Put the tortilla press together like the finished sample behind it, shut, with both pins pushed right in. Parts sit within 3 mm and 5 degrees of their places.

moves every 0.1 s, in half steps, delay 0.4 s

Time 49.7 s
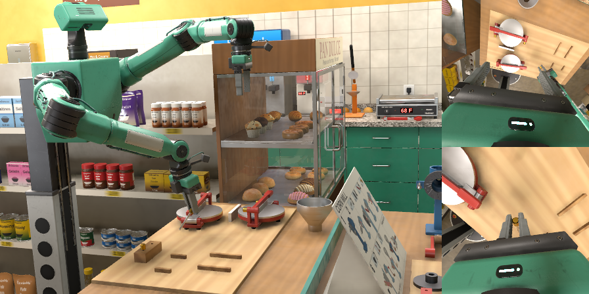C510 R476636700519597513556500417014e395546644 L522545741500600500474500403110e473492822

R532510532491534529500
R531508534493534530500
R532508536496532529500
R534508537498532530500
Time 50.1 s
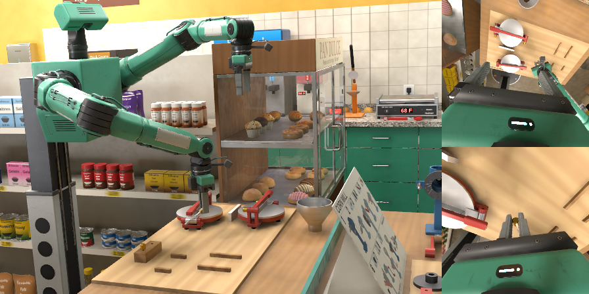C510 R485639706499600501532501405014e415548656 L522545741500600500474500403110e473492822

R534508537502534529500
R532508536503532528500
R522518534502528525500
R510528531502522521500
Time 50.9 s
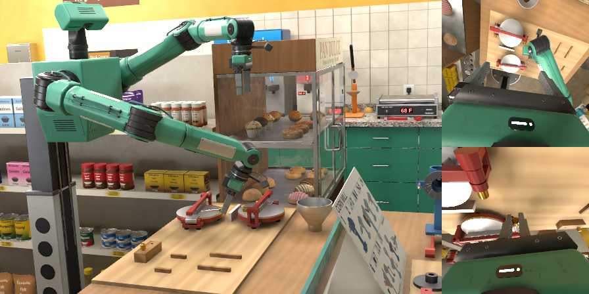C510 R499644721455589509481500402014e442560689 L522545741500600500474500403110e473492822

R497500501
hold
hold
hold
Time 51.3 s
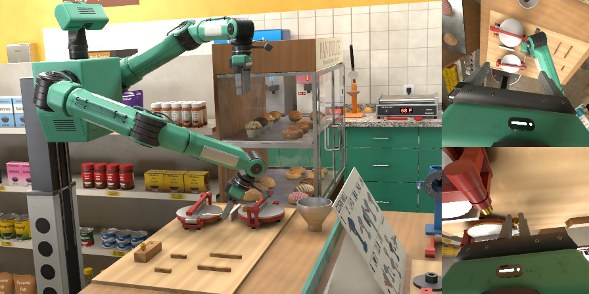C510 R499650724451586513475500403014e443565694 L522545741500600500474500403110e473492822

hold
hold
hold
hold
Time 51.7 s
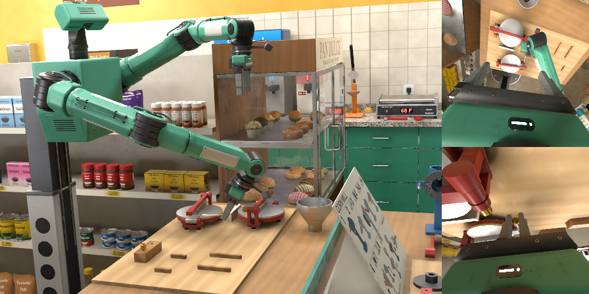C510 R499650724451586513475500403014e443565694 L522545741500600500474500403110e473492822

R496498500
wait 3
R497512503
R496524505
R496522505
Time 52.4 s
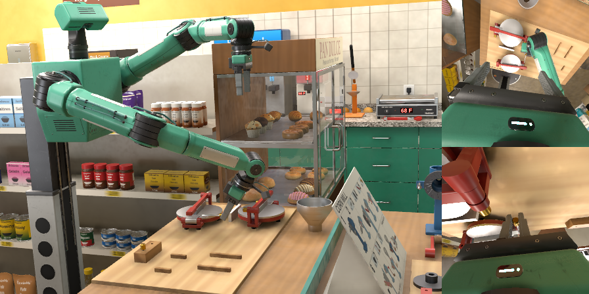C510 R499650723451586513475500403014e443565694 L522545741500600500474500403110e473492822

R496514505
R497506503
hold
R497498501
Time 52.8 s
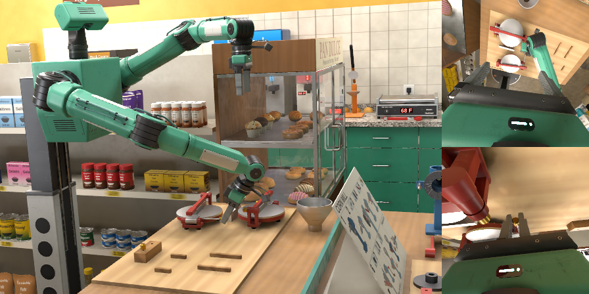C510 R498654723451586513475500403014e443567695 L522545741500600500474500403110e473492822

hold
R497498503
hold
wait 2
R490496502499498497500
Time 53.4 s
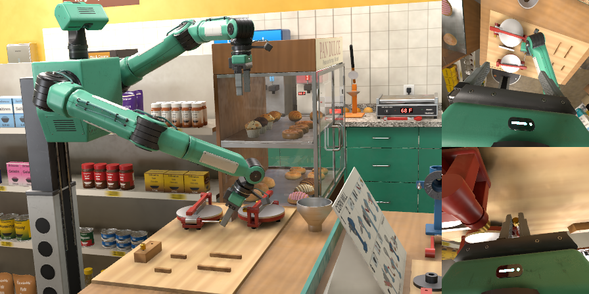C510 R498656724451586513475500403014e443568696 L522545741500600500474500403110e473492822

R482496505
R480496506
R477496507
R477498507
R480498506
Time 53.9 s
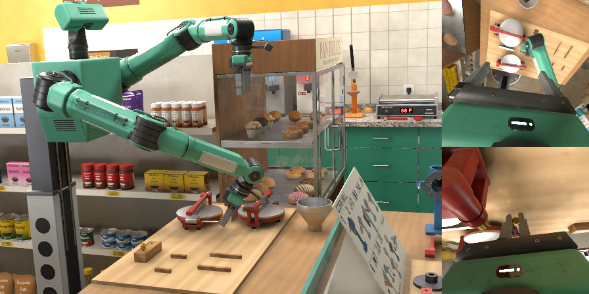C510 R497656724452587512476500403014e442568695 L522545742500600500474500403110e473492822

R484498506
hold
R492498503
hold
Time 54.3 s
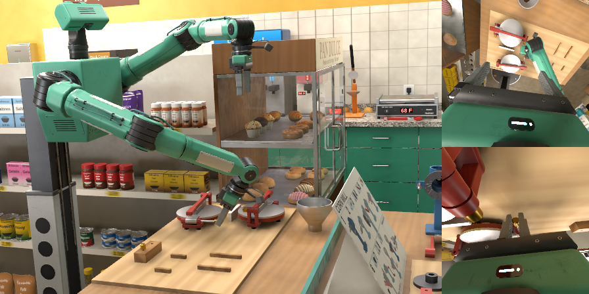C510 R494655725452587512476500403014e440567690 L523545741500600500474500403110e473492822

R494498504
hold
hold
R482498505
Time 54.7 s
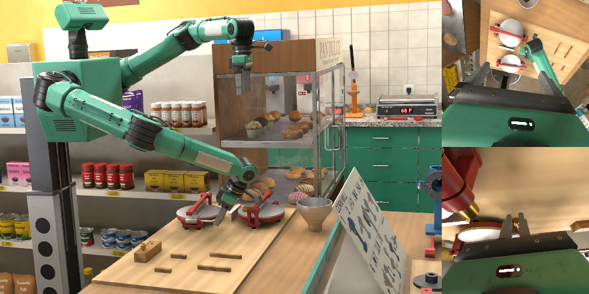C510 R493655725452587512476500403014e439567689 L523545741500600500474500403110e473492822

R470498508
R465498510
R464498512
R465498510
R466498511
R472498509
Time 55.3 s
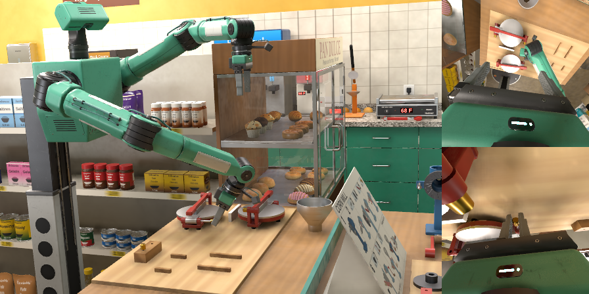C510 R490655726452587512476500403014e438566686 L523545741500600500474500403110e473492822

R479498508
R484498506
R484498506
R481498507
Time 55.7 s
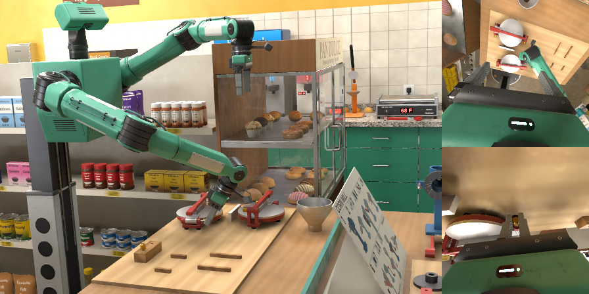C510 R483655727452587512476500403014e435566682 L522545741500600500474500403110e473492822

Re505498504
hold
hold
R489498506
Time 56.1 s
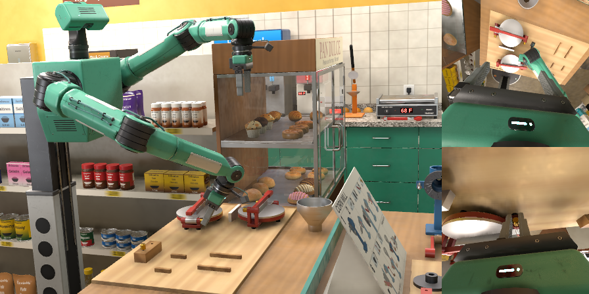C510 R482655728453587512476500403014e434565680 L523545741500600500474500403110e473492822

hold
hold
R489498506501498503512
hold
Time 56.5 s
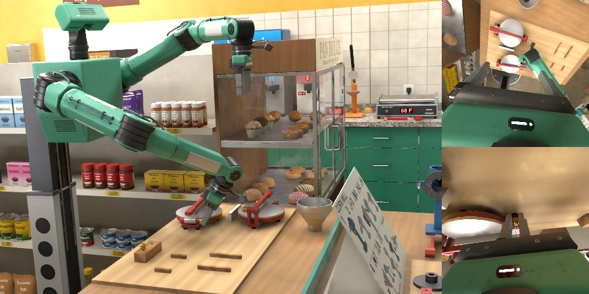C510 R481655728453587512475500403014e434564679 L523545741500600500474500403110e473492822

hold
hold
hold
hold
hold
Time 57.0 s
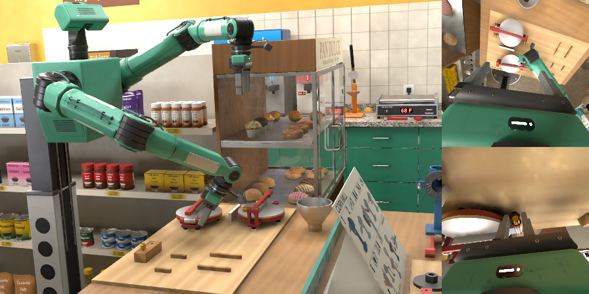C510 R479655728452587512476500403026e434565679 L522545741500600500474500403110e473492822

hold
hold
R509476500
R519456493499498497538
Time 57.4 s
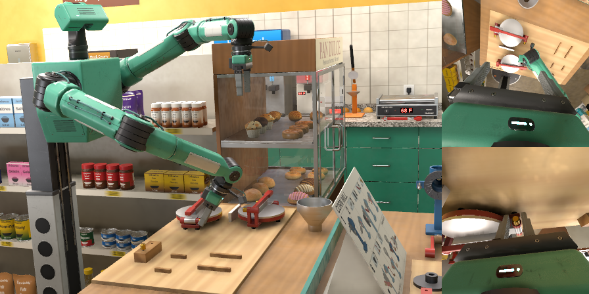C510 R480655728452587512476500403026e434565680 L523545741500600500474500403110e473492822

R515452476498488490500
R501458459496474480500
R487474450496468474500
R477490448498464471500
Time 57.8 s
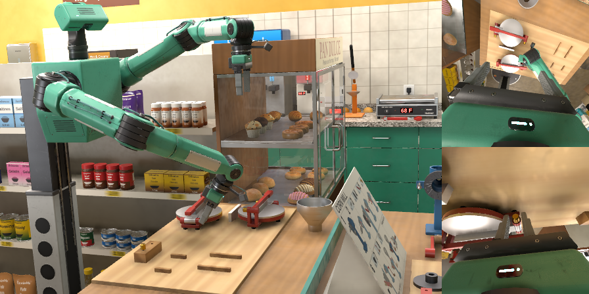C510 R481652728452587512476500403027e434564680 L522545741500600500474500403110e473492822

R474496446500462471500
R473496448502462470500
R474496451504462471500
R473496453506462472500
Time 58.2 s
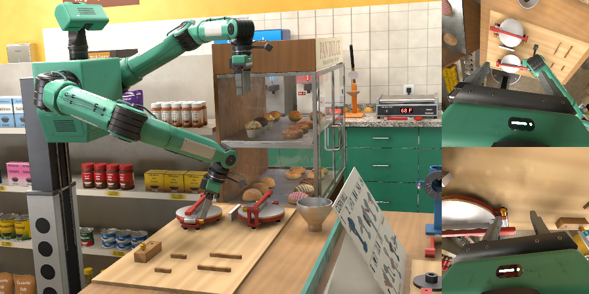C510 R481645719465594502496500400064e431556671 L522545741500600500474500403110e473492822

R474494455508464473500
R474494455510464472500
R472494455512462473500
R470494454514462473500
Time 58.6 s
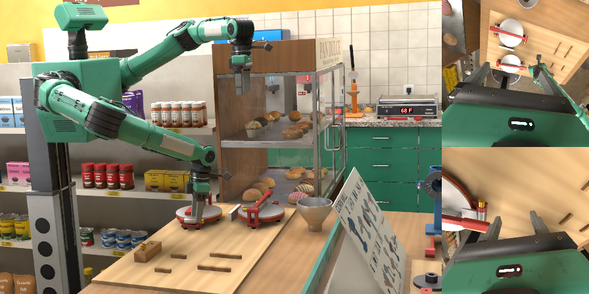C510 R475645707488599497526500403064e417551658 L522545741500600500474500403110e473492822

R471494456517464477500
R472494459519462478500
R470494460521462479500
R467492461522464481500
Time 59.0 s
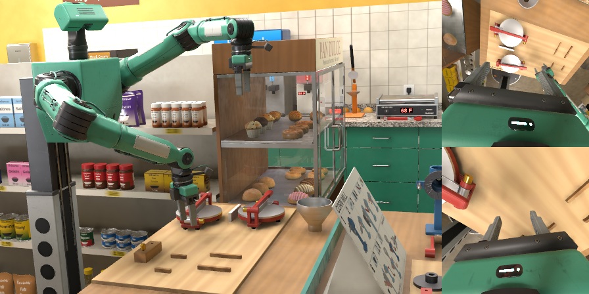C510 R470644696509599505553500415064e398549646 L522545741500600500474500403110e473492822

R468490459522462481500
R467492461523462482500
R466492458524460485500
R465492460525460487500
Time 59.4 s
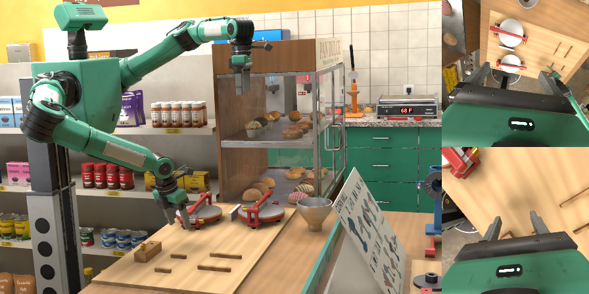C510 R463643686521594525574501433064e378548639 L522545741500600500474500403110e473492822

R464490462529462489500
R463488461529462489500
R461488460528462491500
R460488462528462495500
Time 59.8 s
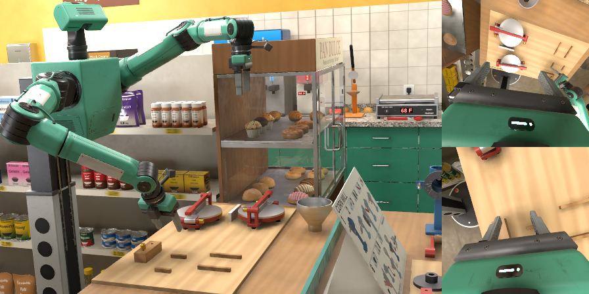C510 R456642676522585548590501457064e365548637 L522545741500600500474500403110e473492822

R459488460529460498500e545524507
R461490460529462498500e555526509
R466498469526466501500
R465508480523472504500
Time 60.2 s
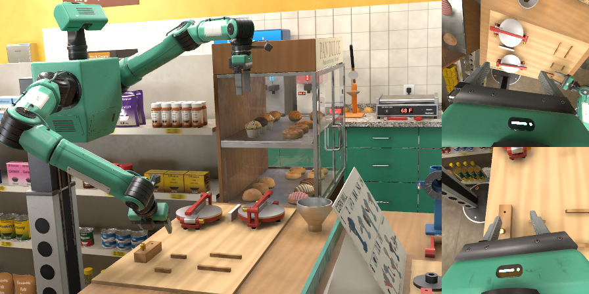C510 R448640667511570570599500485064e362551637 L522545741500600500474500403110e473492822

R477514498513484501500
R487516509504492502500
R494510513
R499504508
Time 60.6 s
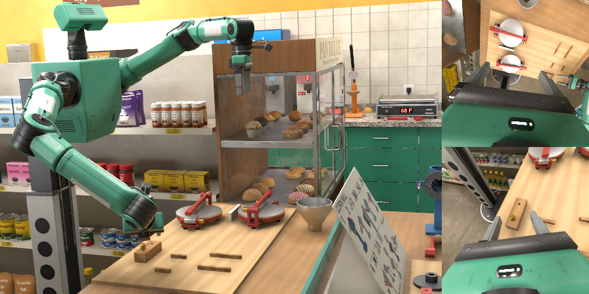C510 R440639658490553584599500512064e371556639 L522545741500600500474500403110e473492822

hold
hold
hold
R498498504
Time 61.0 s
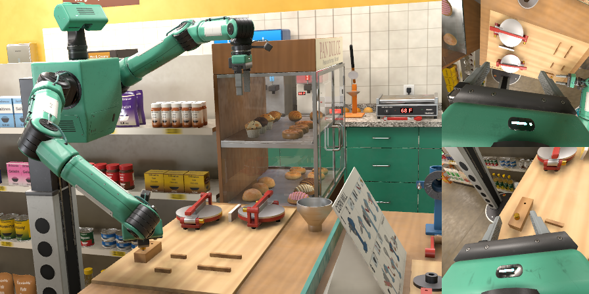C510 R438642659485550585599500517064e375560641 L522545741500600500474500403110e473492822

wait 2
R496512514501500498480
R494526524501500498468
R494526528
R495518526
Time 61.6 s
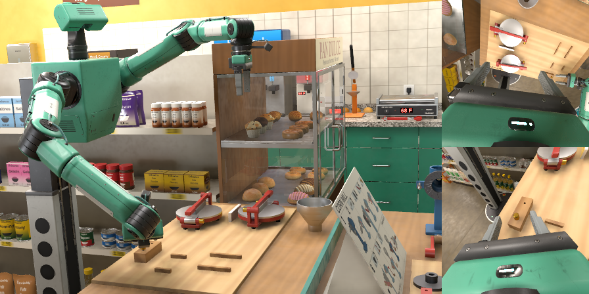C510 R438642659485550585599500517064e375560641 L522545741500600500474500403110e473492822

R495512522
R495506515
R498502510
R498500505
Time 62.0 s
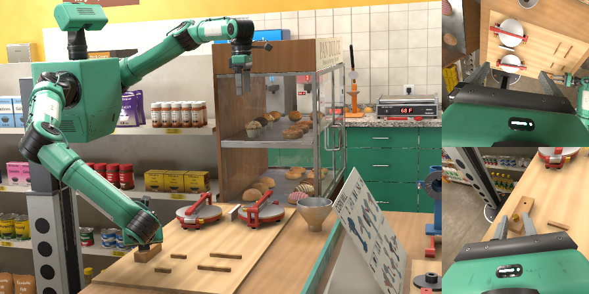C510 R437647664485550586599500517032e375562642 L522545741500600500474500403110e473492822

hold
R498498504
R498498504500500500468
hold
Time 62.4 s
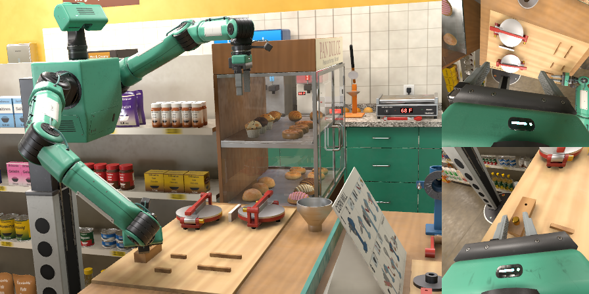C510 R437649666485550586599500517032e375563642 L522545741500600500474500403110e473492822

hold
hold
hold
hold
R499478502
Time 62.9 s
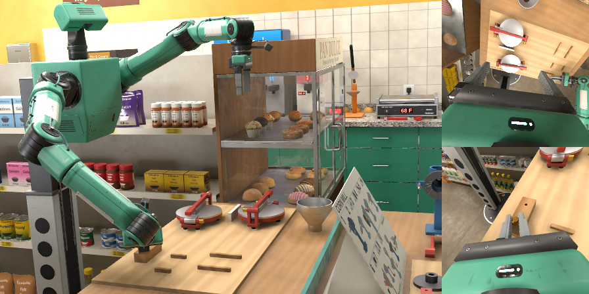C510 R437649666485550586599500517015e375563642 L522545741500600500474500403110e473492822

R499458502
R498446504
R498442504
R500426504498502499500
R506414511496506498500
R524432535487518499500e467460490
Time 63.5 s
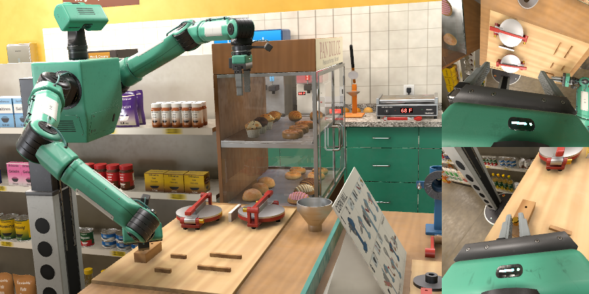C510 R437645666485550585599500517014e373561641 L522545741500600500474500403110e473492822

R541464560477530498500e473466492
R551488571472536498500
R555502573471538500500
R553508572470540504500
